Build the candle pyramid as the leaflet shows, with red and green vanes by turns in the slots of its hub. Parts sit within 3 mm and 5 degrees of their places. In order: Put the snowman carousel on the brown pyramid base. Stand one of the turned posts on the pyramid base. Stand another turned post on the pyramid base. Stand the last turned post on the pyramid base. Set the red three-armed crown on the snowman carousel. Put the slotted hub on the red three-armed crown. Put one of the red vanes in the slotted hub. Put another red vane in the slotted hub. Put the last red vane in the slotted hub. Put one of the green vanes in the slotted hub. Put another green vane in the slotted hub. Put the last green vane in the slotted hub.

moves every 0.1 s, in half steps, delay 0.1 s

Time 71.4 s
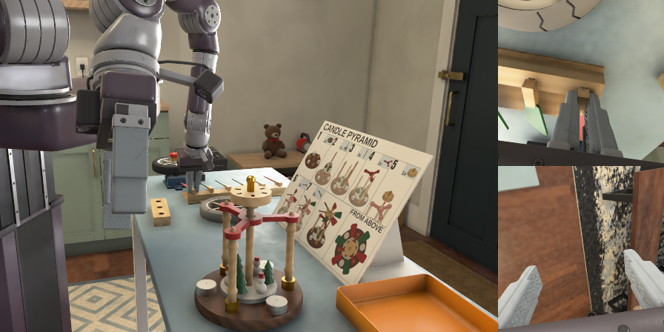C514 R473542348508586450533451420094e441434402 L461607576490594531406501467011e468484559

L500464498514500505500
L501452490511504507500
L506448475503510510500
L516438445485528513500
L524432414469548516500
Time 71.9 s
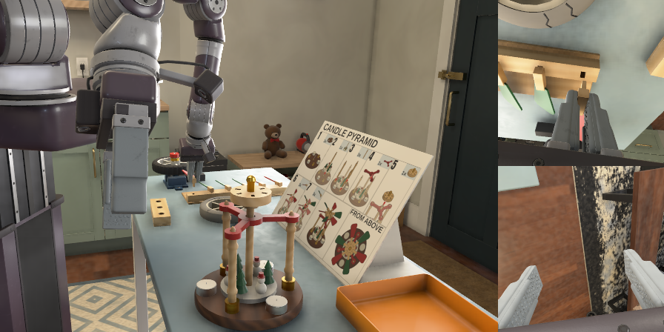C514 R473542348508586450533451420094e441434402 L463596572487592537404497473011e472476554

L528430394461562517500
L530432386457568515500
L532434381457572511500
L532436381456576507500
L531438379458578503500
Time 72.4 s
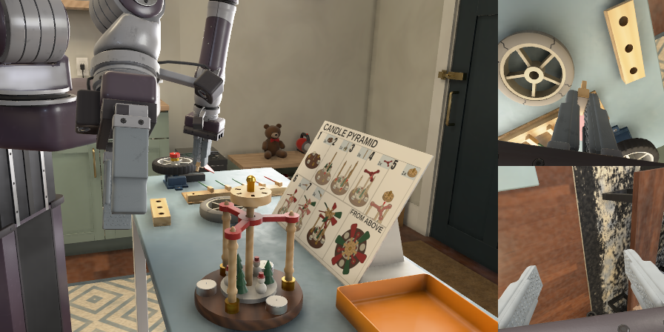C514 R473542348508586450533451420094e441434402 L471578543489599512408485536011e480454539

L531440379460576497500
L533442379463576493500
L533442377465576490500
L533442377467576486500e446462440
L535442379467576482500
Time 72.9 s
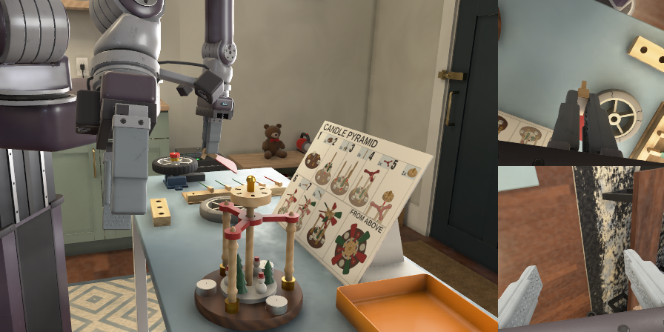C514 R473542348508586450533451420094e441434402 L481562510493599488455508589011e474438518

L537444377470578478500
L537448377472582476500
L537450377474584474500e469494466
L537452375478582470500e484494467
L539458375481582465500
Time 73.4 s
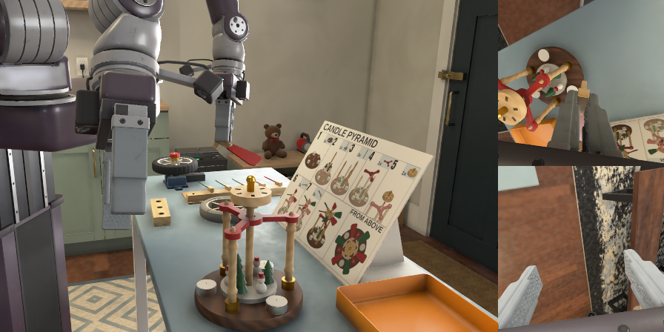C514 R473542348508586450533451420094e441434402 L489550480497596471523529593011e462433506

L539464373483584463500
L539470373485582461500
L537478373489578461500
L536498381491570463500
L532518393494560466500
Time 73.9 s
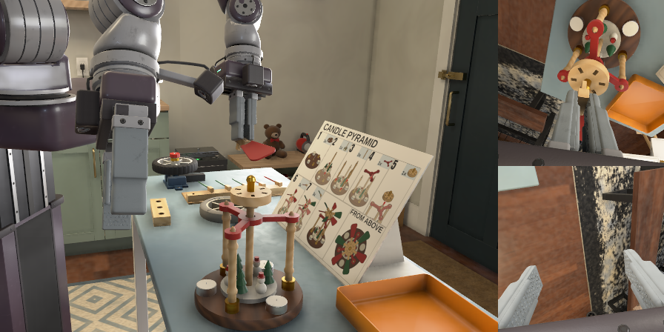C514 R473542347508586450533451420094e441434402 L501541442503592461591514540011e463436495

L523534426496540474500
L513540459497522484500
L505534484497510492500
L500524496498504496500
L498514500
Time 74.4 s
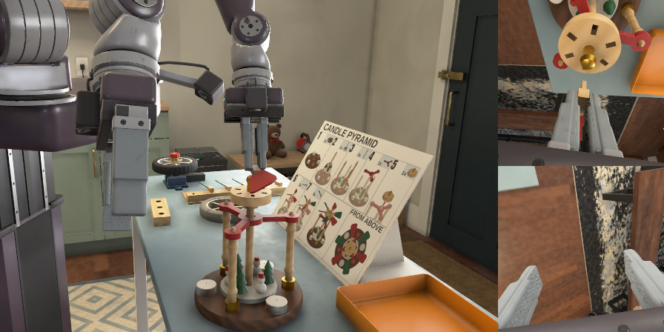C514 R473542347508586450533451420094e441434402 L505550427506590458599500514011e468446484

L498504502
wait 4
L498498504
hold
hold
hold
L496510504
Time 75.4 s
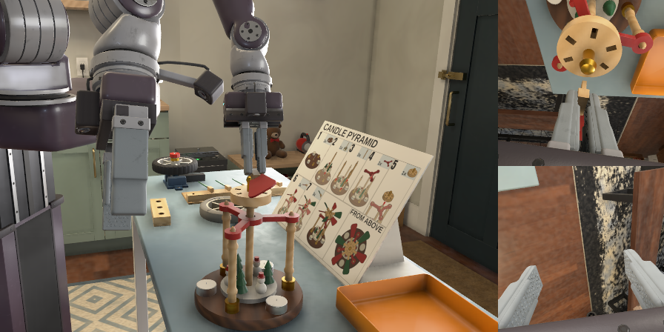C514 R473542347508586450533451420094e441434402 L505552428506590457599499514011e468448484

L496520506
L496518506
L498512502
L498508502
L498504502
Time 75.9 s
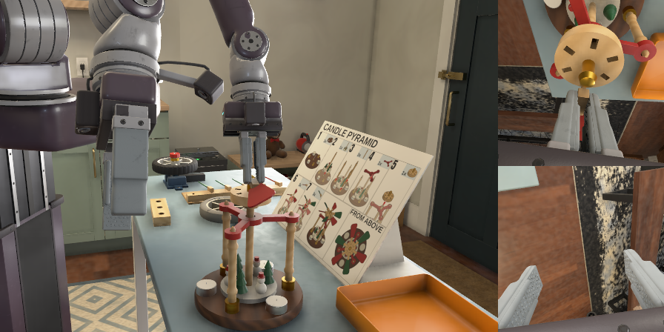C514 R473542347508586450533451420094e441434402 L505556428506590458599500514011e469451483

L498504502
L498506502
L498506502
L498508502
L498510502500502500500
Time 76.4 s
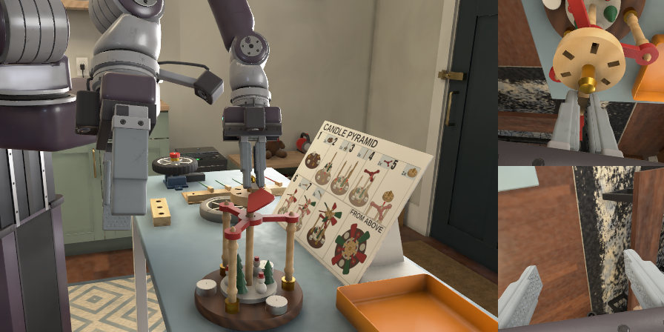C514 R473542347508586450533451420094e441434402 L505558428506590457599499514011e470452483

L498510502502502500500
hold
hold
L500498502
hold
L498498502500500500510
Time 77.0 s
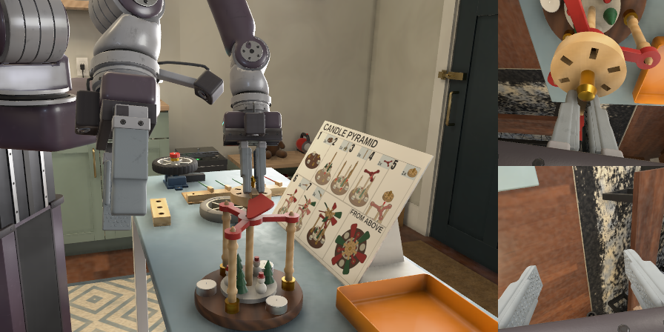C514 R473542347508586450533451420094e441434402 L505560428506591458599499513011e470454482

L498498502500500500507
hold
hold
hold
hold
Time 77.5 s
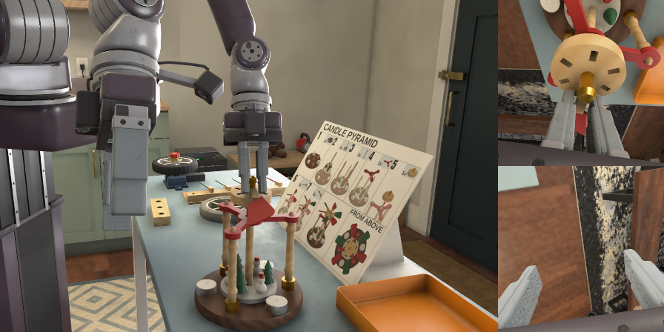C514 R473542347508586450533451420094e441434402 L505560428506591459599499513018e470454482

hold
L498476504
L499452512498496500500
L503444546498478502500
L506450586498456506509
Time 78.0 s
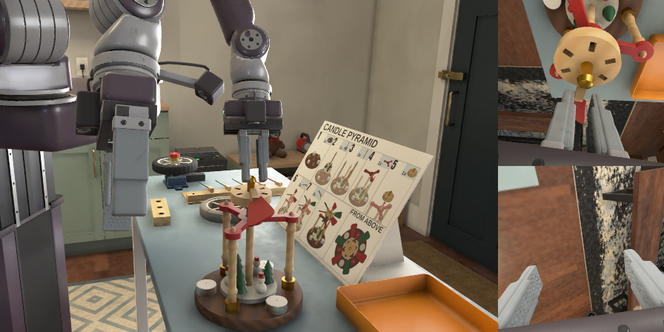C514 R473542347508587450533451420094e441434402 L505554430507590458599500516018e469450483

L508470614501440510500
L509492628503432514500
L510510634505428516500
L508518636507426516500
L508522636509424513500
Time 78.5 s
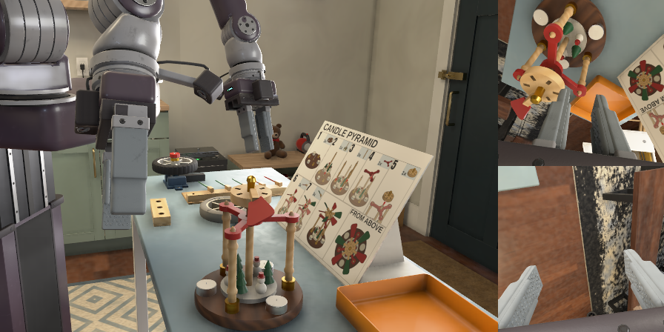C514 R473542348508586450533451420094e441434402 L508549461520592466573509568027e463440499

L508526634511422513500
L506530634511420513500
L504532636511420513500
L504532636511420511500
L504534634511420511500
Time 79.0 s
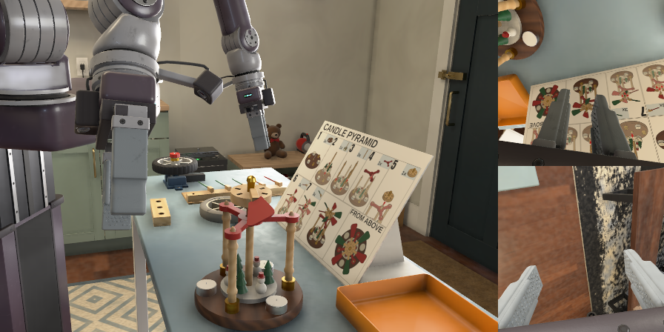C514 R473542347508586450533451420094e441434402 L511557497524597489508509599027e468438508

L501536632511420511500
L501538630511420509500
L501540630513420507500e554534556
Re498500500 L499540630512420505500e551538563
L497540629512424505500
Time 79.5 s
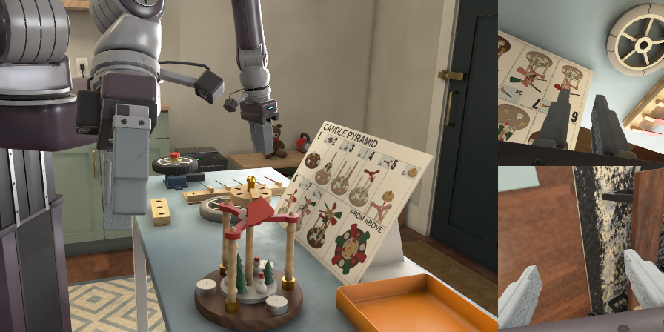C514 R473542348508586450533451420094e441434402 L512567532514598512438500579027e484443521

L501542626512426503500
L501544624512426501500
L503546622512428499500
L503548620512432497500
L502550618512434495500
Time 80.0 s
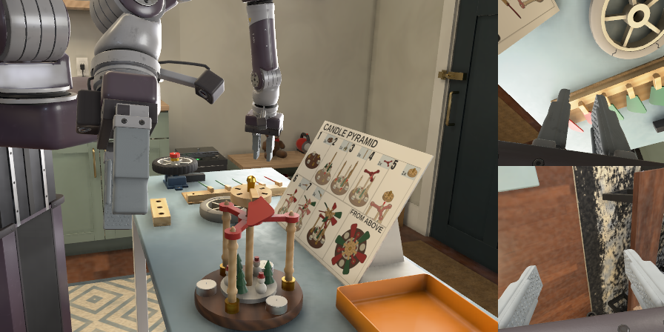C514 R473542348508586450533451420094e441434402 L513580566499597525403494522027e496455541

L502554614512438493500
L504558606512444493500
L504554582512456493500
L502546556508470493500
L500534532506484496500
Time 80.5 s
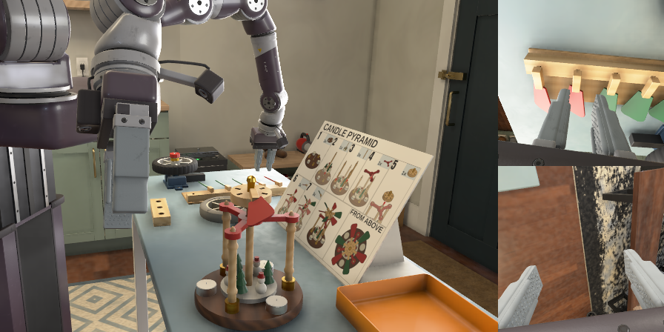C514 R473542348508586450533451420094e441434402 L514595592490595530404499472027e498474558

L499524516504492498500
L500512506
L500504502
hold
hold
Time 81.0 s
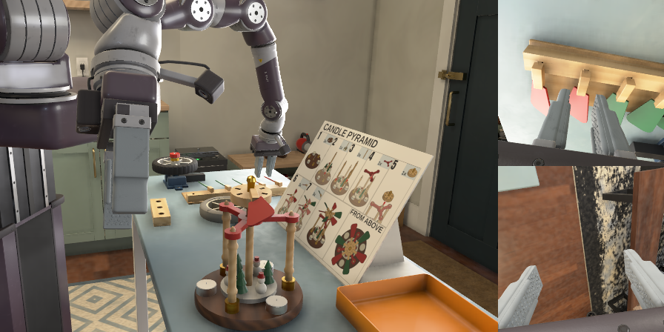C514 R473542348508586450533451420094e441434402 L514600595490595531406500467027e498482561

hold
hold
L498496498
L498496496
hold
hold
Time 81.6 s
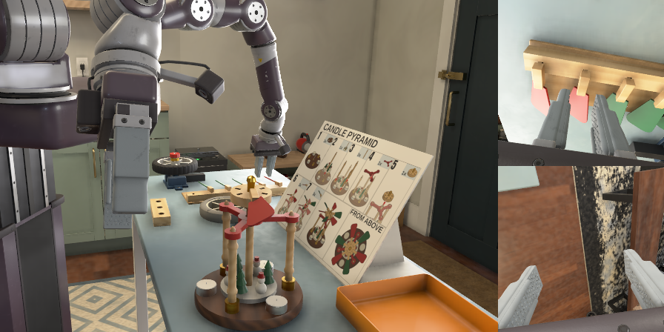C514 R473542348508586450533451420094e441434402 L514599595490595531406501467027e498481561

hold
L496512498
L496526498
L498528500
L498522500
L498516500
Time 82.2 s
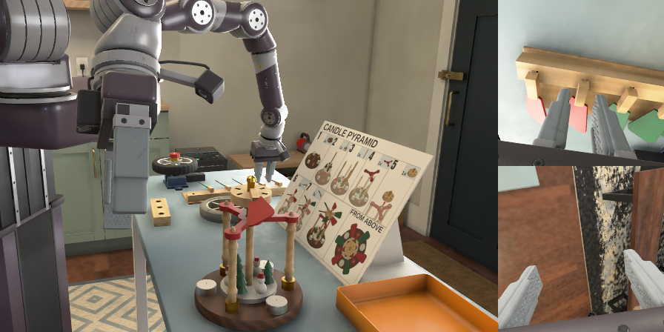C514 R473542348508586450533451420094e441434402 L514605595489595531406500467027e499486561

L498512498
hold
hold
L500498500
L498498500500500500473
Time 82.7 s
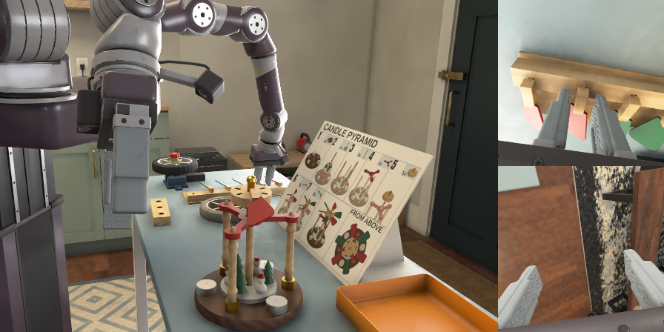C514 R473542348508586450533451420094e441434402 L514607595490595531406500467027e499488561

hold
hold
hold
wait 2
L500482498508500501500
L500462498514500503500
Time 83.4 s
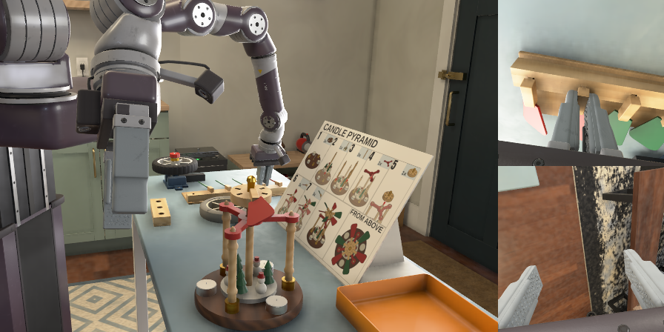C514 R473542348508586450533451420094e441434402 L514607595489594531406500467011e499488561

L498448496514500505500
L497440492512502505500
L498418476506506504500
L497396460500508502500
L495392436496514502500
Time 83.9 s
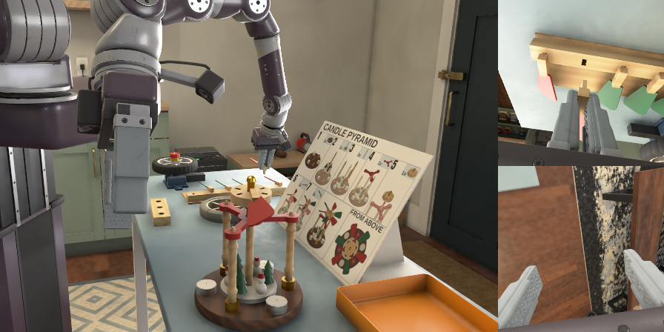C514 R473542348508586450533451420094e441434402 L515589591489590541405502470011e499476555

L494402414496518502500
L495416398496522502500
L494428388494524502500
L494440382494528502500
L493448378494528502500
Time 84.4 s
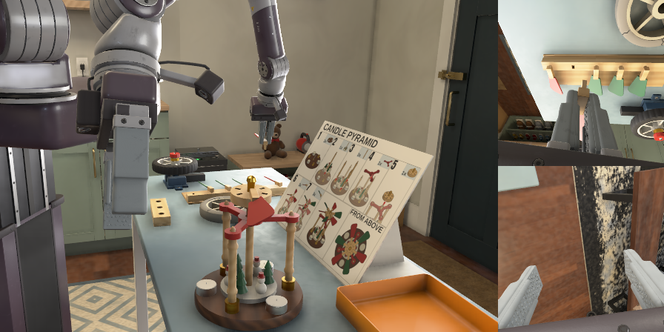C514 R473542348508586450533451420094e441434402 L514566566496591540401501490011e494450537

L493456374494530502500
L493462374496530502500
L495468372496530502500
L495472370496530502500
L495474370498532500500
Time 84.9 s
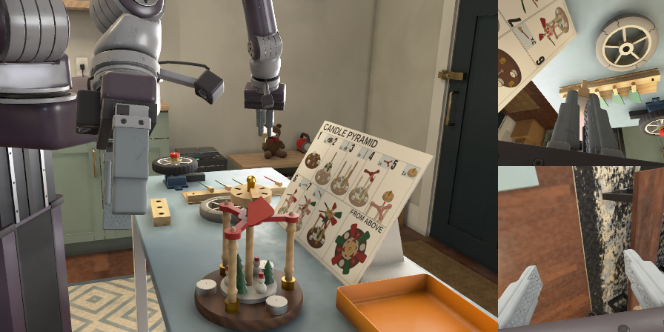C514 R473542348508586450533451420094e441434402 L513555531506592538402499518011e487437513

L495478370498532500500
L495482370498532502500
L497486368500532502500
L497488368500532500500
L497492368500532500500
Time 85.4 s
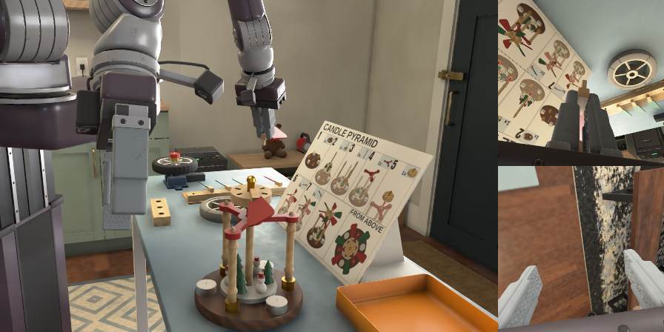C514 R473542347508586450533451420094e441434402 L512549496517592536411499546011e478434492

L496494366502532500500
L496496366502532500500
L495500368502532500500
L495504372504530500500
L496508388504526500500
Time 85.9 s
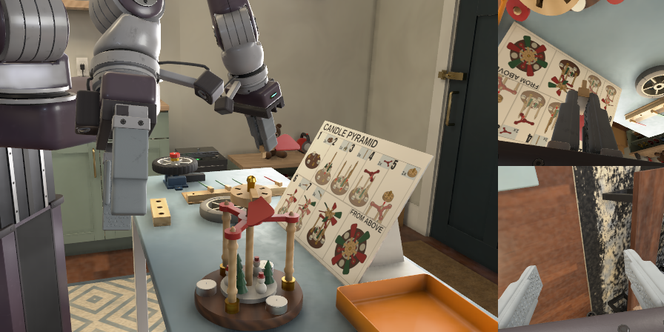C514 R473542347508586450533451420094e441434402 L511548460528590533428497569011e471439473

L498510410502522500500
L498512440500516498500
L497512464500510498500
L499508486
L500502496
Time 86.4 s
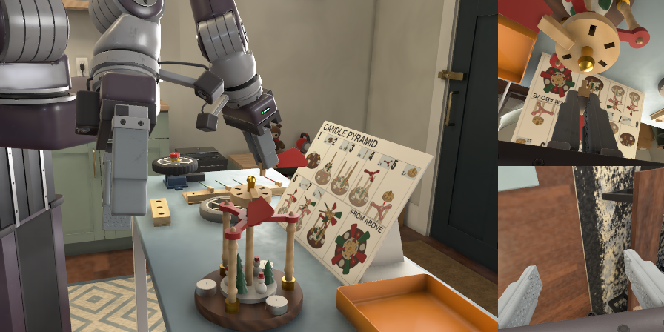C514 R473542347508586450533451420094e441434402 L511551441533589531439495579011e468447462

hold
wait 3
L498498504
L498498506
hold
hold
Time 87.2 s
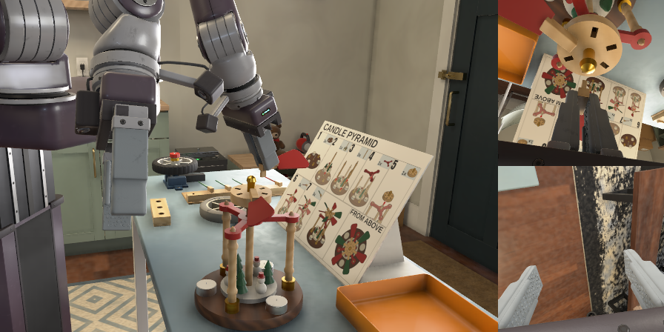C514 R473542347508586450533451420094e441434402 L511551441533589531439495579011e468447461

hold
L496512502
L496522502
L496520502
L498512502
L498508502
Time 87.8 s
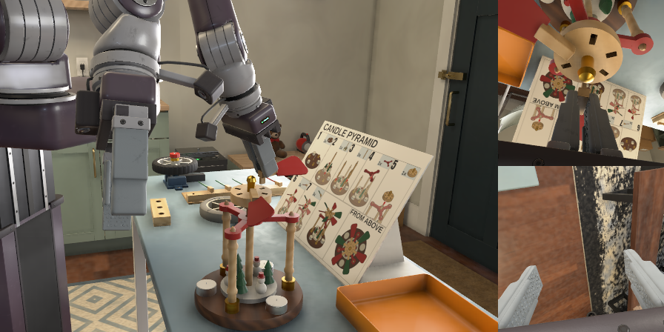C514 R473542347508586450533451420094e441434402 L511555441533589531439495579011e468450460

L498506504
L498506504
L498506502498500500500
L498508502496500500500
L496510504494500500500
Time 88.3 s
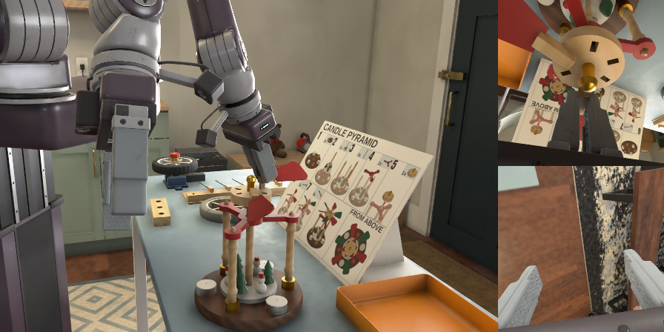C514 R473542347508586450533451420094e441434402 L511557441533589530439496579011e469451459

L498510506490500501500
L498508506488500501500
L498504504
hold
hold
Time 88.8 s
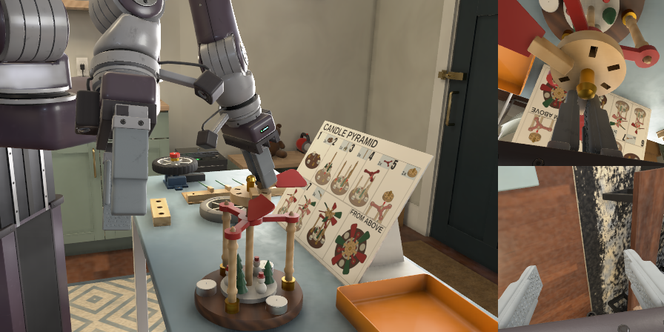C514 R473542347508586450533451420094e441434402 L511560442533591524439501579011e470450461

L498498502500500498510
L498498502500500498507
hold
hold
hold
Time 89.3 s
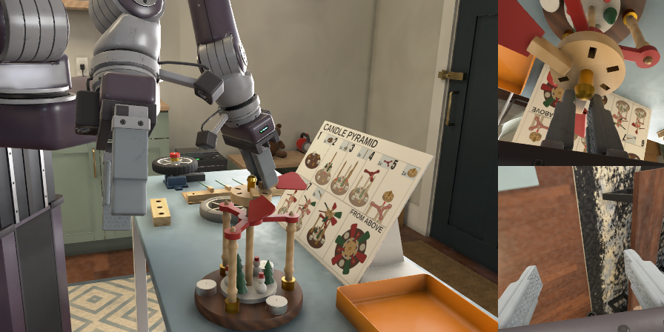C514 R473542347508586450533451420094e441434402 L511560442533591524439501579018e470450461

hold
L498478504
L499456512496500500500
L503458548486494503500
L508472588476486504509
L512488611472480504500
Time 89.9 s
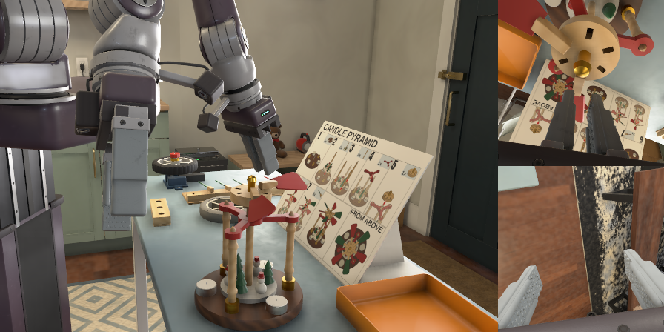C514 R473542347508587451533451419094e441434402 L511554446532592520438505578018e469444467

L511502620472476506500
L509512622472474506500
L507516620474474506500
L506520618476474508500
L508522618478472508500
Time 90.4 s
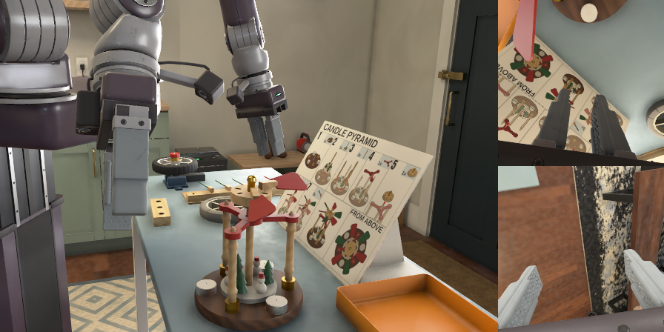C514 R473542347508587451533451419094e441434402 L515555477525597501422520560027e476435491

L509524620481472509500
L511524620485472509500
L513526619487472509500
L515528619487472509500
L515530619489472509500
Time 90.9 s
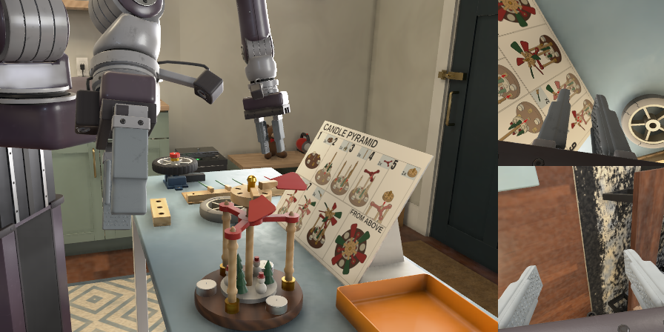C514 R473542348508586450533451420094e441434402 L518562510518598489408521534027e487439516

L515532619493472509500
L515534621495474508500
L515536621497474510500
L513538621499474510500
L515540621501474508500
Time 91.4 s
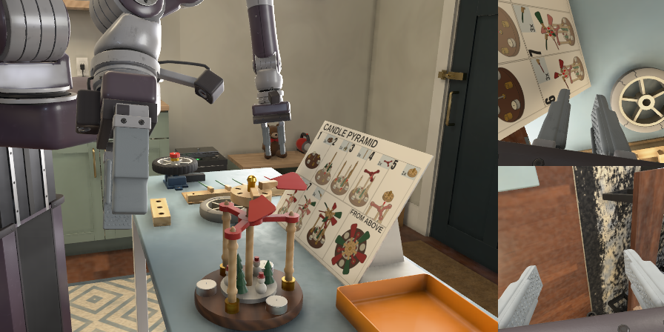C514 R473542348508586450533451420094e441434402 L521571542512598483401514508027e494449543

L517542621501474508500
L517544619503476508500
L516548617507476508500
L516552617509476507500
L514556611508476505500
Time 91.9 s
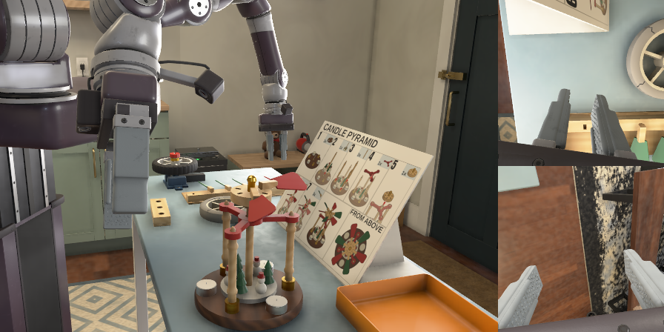C514 R473542348508586450533451420094e441434402 L524583574507598484401504485027e493466562

L515556601508478503500
L512554577508484503500
L510548553508488501500
L510536529
L507524514506498498500
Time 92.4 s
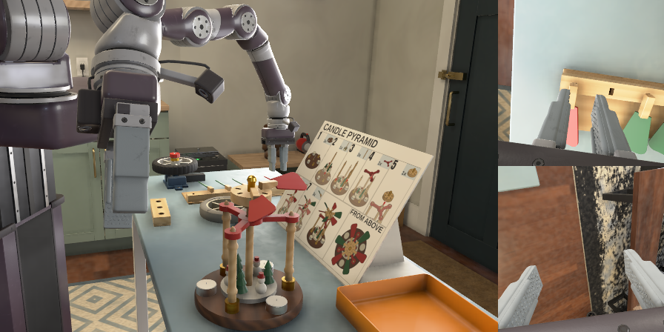C514 R473542348508586450533451420094e441434402 L526597598503599489405499467027e492488572

L506512504
hold
hold
hold
hold
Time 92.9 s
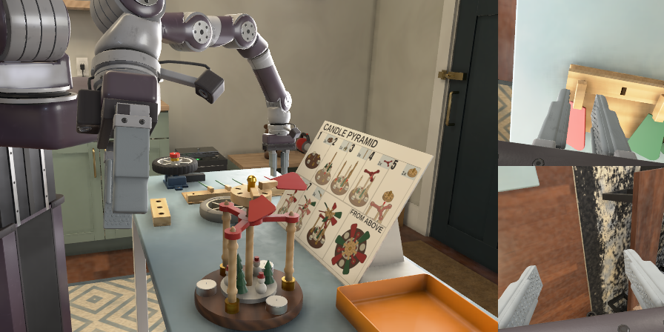C514 R473542348508586450533451420094e441434402 L527601600504600491406501467027e492493572

hold
hold
L500496496
hold
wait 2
L498512498
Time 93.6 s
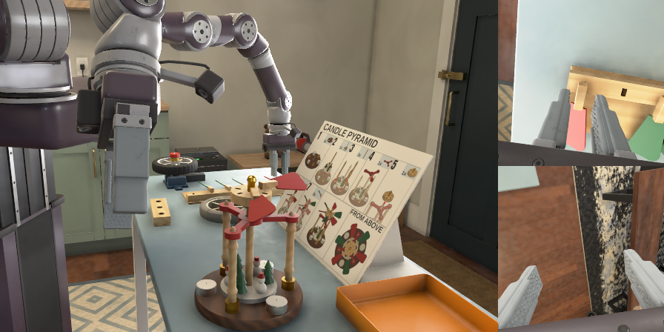C514 R473542348508586450533451420094e441434402 L528601599504600491406501467027e492492572

L498524498
L498526498
L498522498
L498516500
L498512500
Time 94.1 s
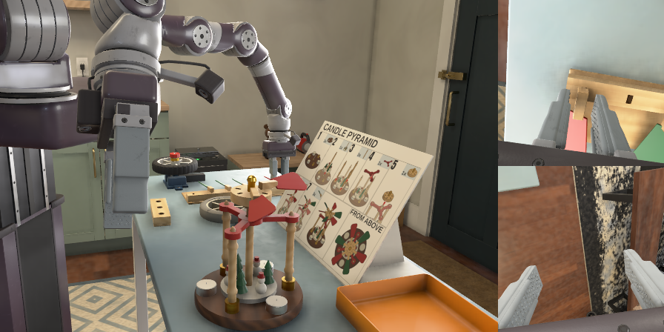C514 R473542348508586450533451420094e441434402 L528607599504600491406501467027e492498572

hold
hold
hold
L498498498500500500473
hold
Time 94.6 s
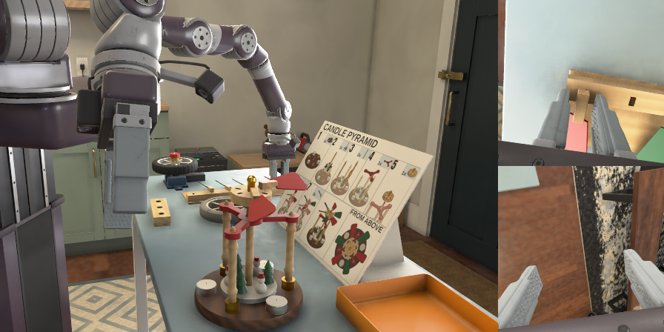C514 R473542348508586450533451420094e441434402 L528608599504600491406501467024e492500572

hold
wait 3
L498480498506500502500
L498464498512500503500
L500450496514500505500
L498440494510502505500
